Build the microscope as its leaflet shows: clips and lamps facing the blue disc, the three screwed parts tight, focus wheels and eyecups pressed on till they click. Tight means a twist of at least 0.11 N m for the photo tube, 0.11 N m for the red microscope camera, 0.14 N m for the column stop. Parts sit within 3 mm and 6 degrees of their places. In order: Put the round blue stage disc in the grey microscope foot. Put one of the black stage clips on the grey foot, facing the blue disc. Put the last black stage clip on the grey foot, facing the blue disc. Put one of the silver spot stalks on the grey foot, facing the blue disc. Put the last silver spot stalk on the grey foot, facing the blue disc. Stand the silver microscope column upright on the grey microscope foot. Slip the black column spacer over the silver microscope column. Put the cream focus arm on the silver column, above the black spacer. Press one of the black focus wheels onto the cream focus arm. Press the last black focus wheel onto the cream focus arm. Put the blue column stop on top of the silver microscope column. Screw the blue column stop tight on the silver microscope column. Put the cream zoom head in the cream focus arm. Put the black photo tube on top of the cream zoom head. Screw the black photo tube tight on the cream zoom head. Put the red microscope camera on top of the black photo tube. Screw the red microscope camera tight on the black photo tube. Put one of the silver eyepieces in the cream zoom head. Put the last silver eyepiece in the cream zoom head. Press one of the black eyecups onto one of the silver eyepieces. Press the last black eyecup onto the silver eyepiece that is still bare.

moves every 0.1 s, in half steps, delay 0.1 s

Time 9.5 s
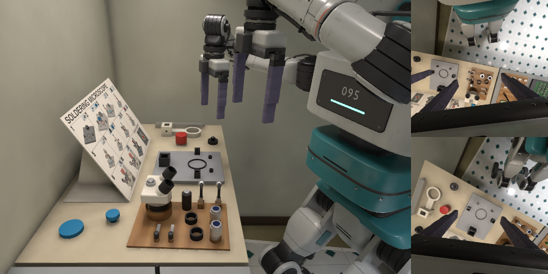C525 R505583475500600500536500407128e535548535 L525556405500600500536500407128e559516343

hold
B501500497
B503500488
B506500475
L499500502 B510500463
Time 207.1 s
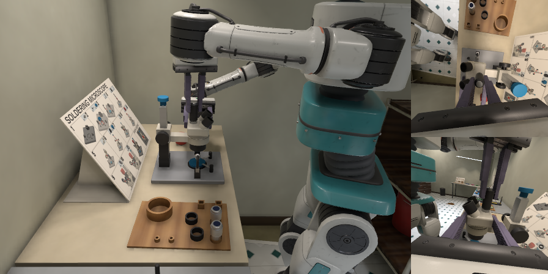C525 R494594469502513401400498497070e561556544 L490579465498600500404498472028e492515390

hold
hold
L500502500500484500500
L500502500501442498500
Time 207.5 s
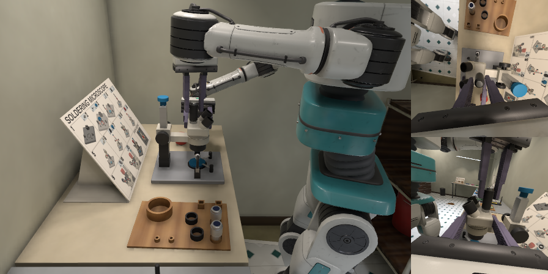C525 R494594469502513401400498497070e561556544 L490579465498600500406498467036e492515390

L500502500503408499500
L500502500503398499500
L500502500502396501500
L500500500502394501500
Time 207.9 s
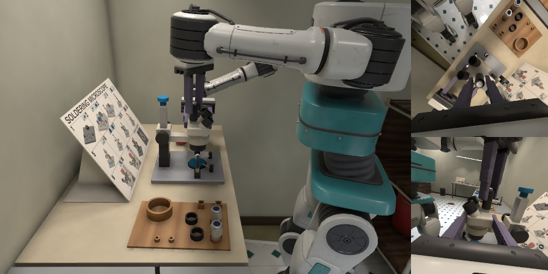C525 R494594469502513401400498497070e561556544 L490580465499600500453500412036e492515390

L500498500503396499500
L498500499503396499500
L500500500503396499500
L500500500503396499500
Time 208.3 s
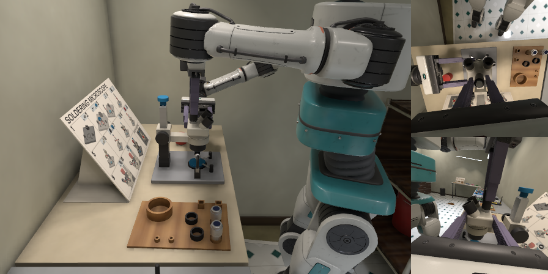C525 R494594469502513401400498497070e561556544 L490580465499600501531501405036e492514390

L500500500503396499500
L500500500501396498500e501490503
L500500500501396498500
L500500500502396501500
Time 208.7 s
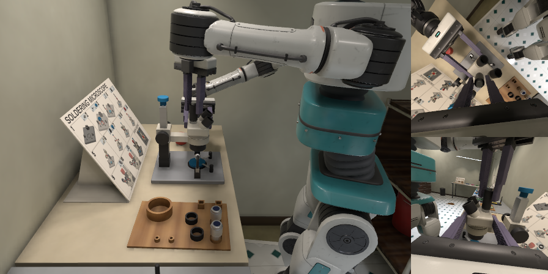C525 R494594469502513401400498497070e561556544 L490580465499600501590501456036e492513390

L500500500502394501500
L500500500502394501500
L500500500503396499500
L500500500503396499500
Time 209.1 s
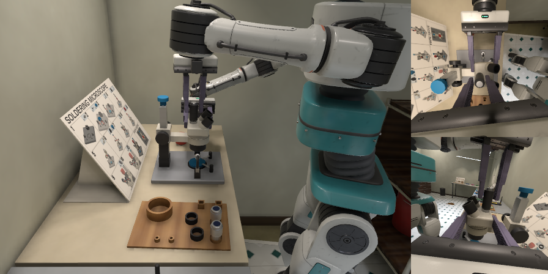C525 R494594469502513401400498497070e561556544 L490580465498600501594501535036e492512390

L500500500502396501500
L500500500502396501500
L500500500503396499500
L500500500503396499500
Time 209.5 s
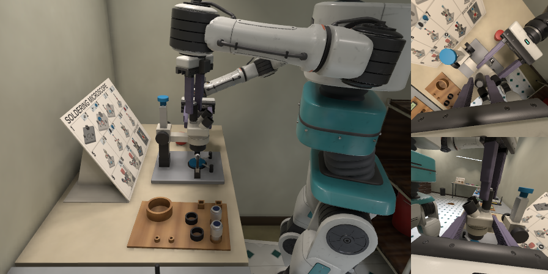C525 R494594469502513401400498497070e561556544 L490580465498600501540500592036e492512390

L500500500500396500500e502490505
L500500500500396500500
L500500500503396499500
L500500500503396499500
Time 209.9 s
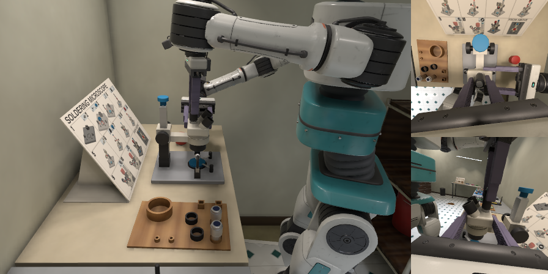C525 R494594469502513401400498497070e561556544 L490580465498600500461499592036e493510390

L500500500500412500500
L500500500500452500500
hold
hold
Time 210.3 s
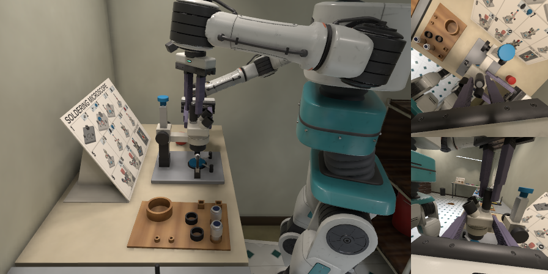C525 R494594469502513401400498497070e561556544 L490580465498600500427499569036e493510390

L500500500500502500464
hold
hold
hold
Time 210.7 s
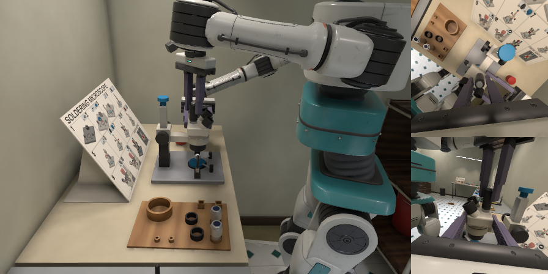C525 R494594469502513401400498497070e561556544 L490580465498600500428499569028e493510390

hold
hold
L500500500500516500500
L500500500500558500500
L500500500498592499500
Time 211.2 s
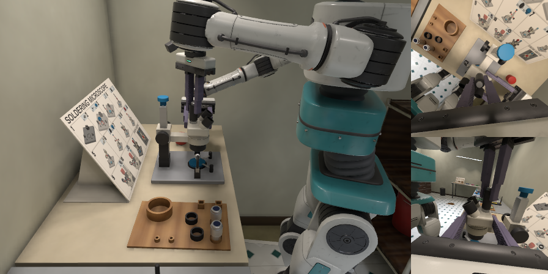C525 R494594469502513401400498497070e561556544 L490580465498600500436499577027e493510390

L500500500497602501500
L500500500499604502500
L500500500498604499500
L500500500498604499500
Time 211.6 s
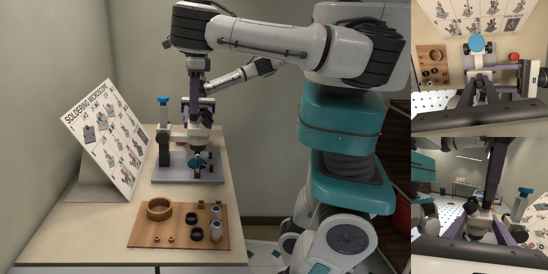C525 R494594469502513401400498497070e561556544 L490580465498600500509500600027e492511390

L500500500500604500500
L500500500500604500500
L500500500497604501500
L500500500497606501500
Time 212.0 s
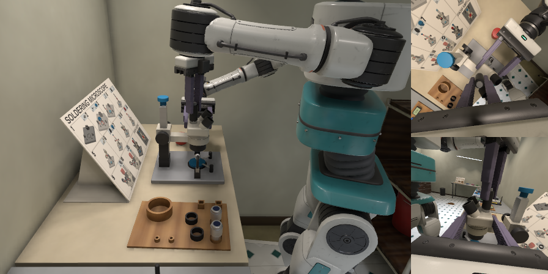C525 R494594469502513401400498497070e561556544 L490580466498600500578501562027e492513390

L501500498498606499500
L501500498500604500500
L500500500500604500500e500496496
L498500499498604499500
